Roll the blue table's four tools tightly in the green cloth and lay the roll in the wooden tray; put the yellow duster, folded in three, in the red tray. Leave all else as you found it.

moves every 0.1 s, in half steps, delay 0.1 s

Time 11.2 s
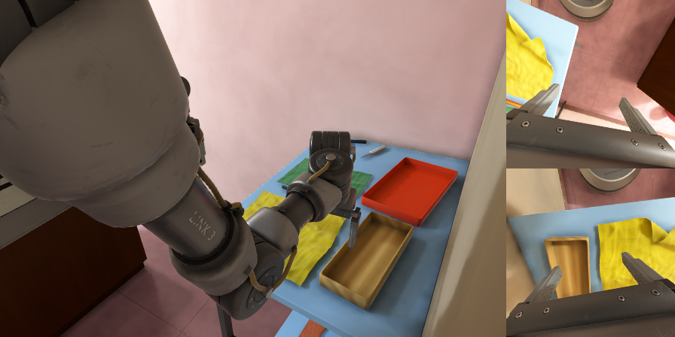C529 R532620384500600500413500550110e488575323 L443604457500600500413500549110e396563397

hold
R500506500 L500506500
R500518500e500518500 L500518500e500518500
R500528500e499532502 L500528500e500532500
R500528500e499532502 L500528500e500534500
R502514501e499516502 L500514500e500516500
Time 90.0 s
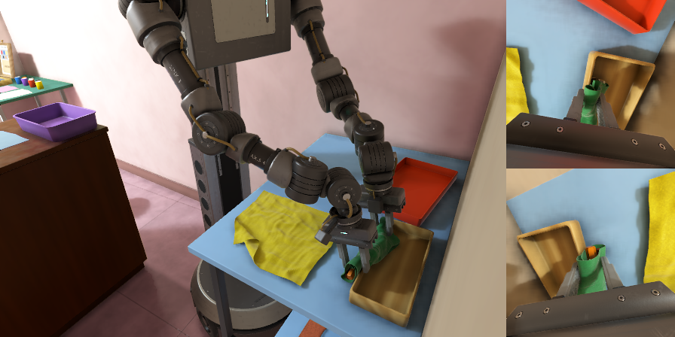C529 R552644382520597486423525558038e475567421 L578643410517598486578478441024e560571492

R494490506500500500490
R493492503500500500490
R498498499500500500486
hold
hold
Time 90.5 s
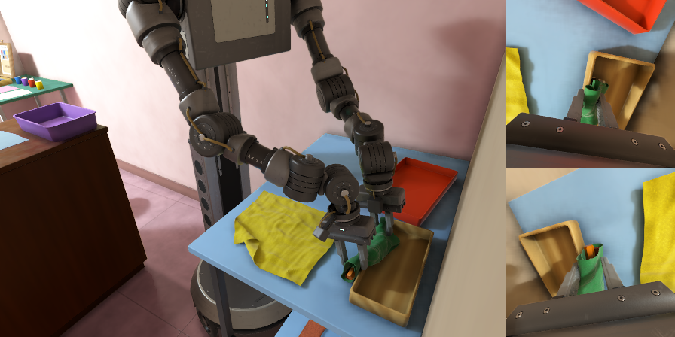C529 R551643383521597486423525558038e474569422 L578643410517598486578478441024e560571492

hold
hold
hold
R500500500500500500490
R500500500500500500490
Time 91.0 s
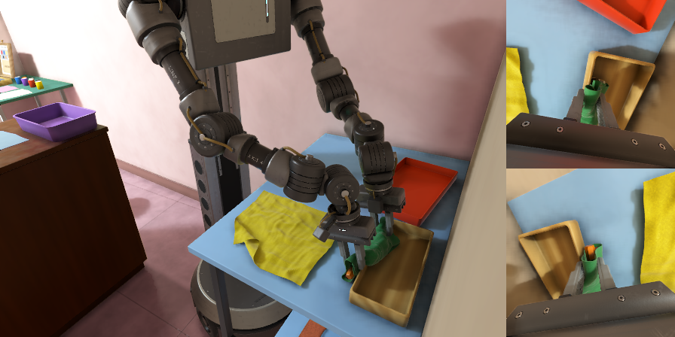C529 R551643383520597486423525558024e474569422 L578643410517598486578478441024e560571492

R498502499500500500493
R498502499500500500493
R500502500
hold
hold
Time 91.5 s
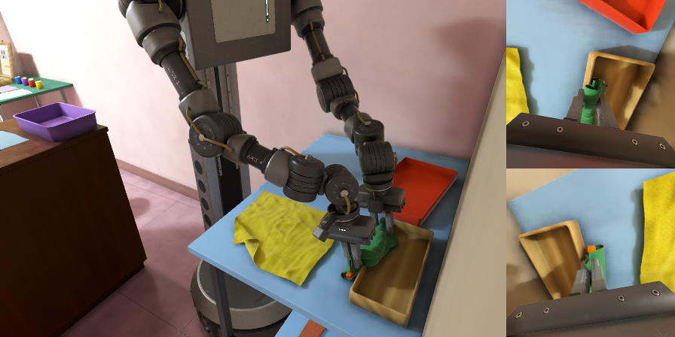C529 R551643383521597486423525558006e473569422 L578643410517598486578478441024e560571492

hold
hold
hold
hold
hold
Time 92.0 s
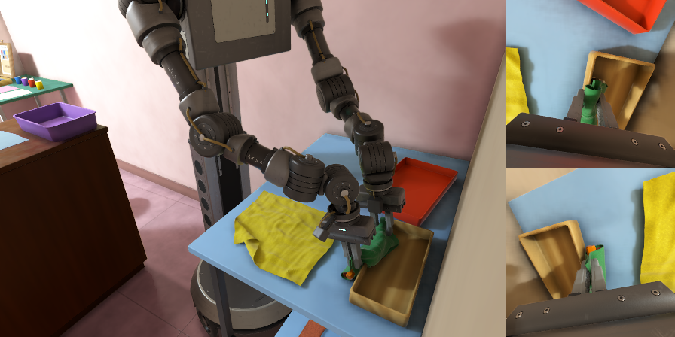C529 R551643383521597486423525558006e473569422 L578643410517598486578478441024e560571492

hold
hold
hold
hold
hold
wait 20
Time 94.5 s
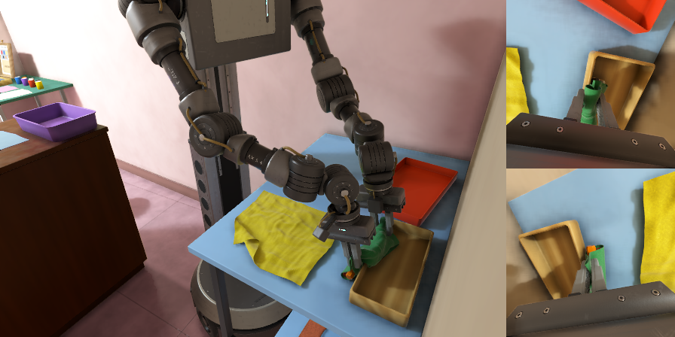C529 R551643383521597486423525558006e473569422 L578643410517598486578478441023e560571492

hold
hold
hold
hold
hold
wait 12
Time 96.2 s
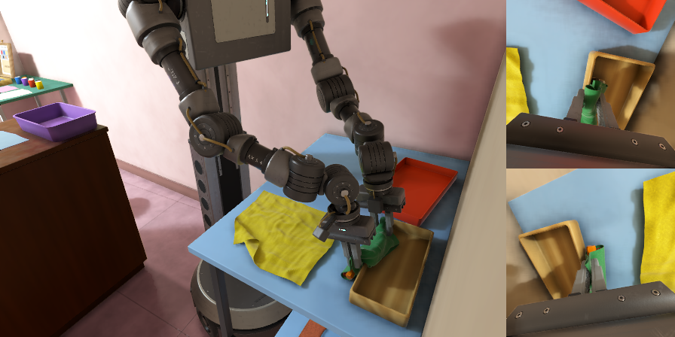C529 R551643383521597486423525558006e473569422 L578643410517598486578478441023e560571492

hold
hold
R500488500 L502500501500500500515
R500476500 L502494501
R499468497 L500490500
R498464499 L500488500
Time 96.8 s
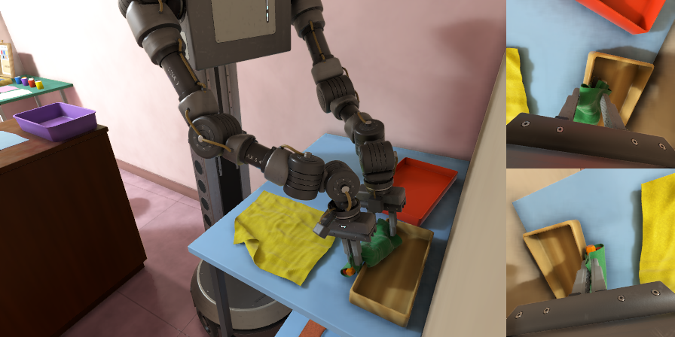C529 R551640383521597486423525558005e473570422 L578642410517598486578478441038e561571492

R500462500 L500488500
R502468501 L499488502
R502480501
L500498500
R500498500
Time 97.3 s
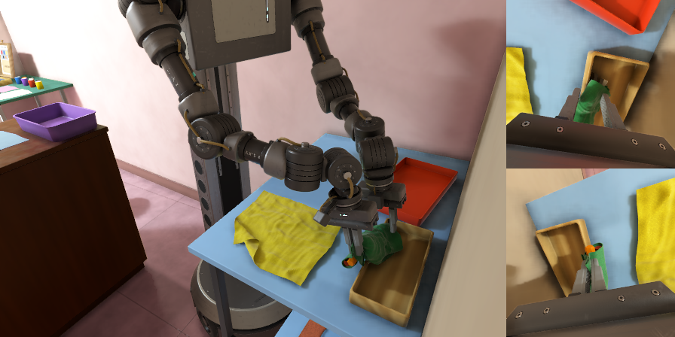C529 R551632383521597485423525558005e472570423 L578640410517598486578478441038e561571493

hold
hold
hold
hold
R501500503 L499498502
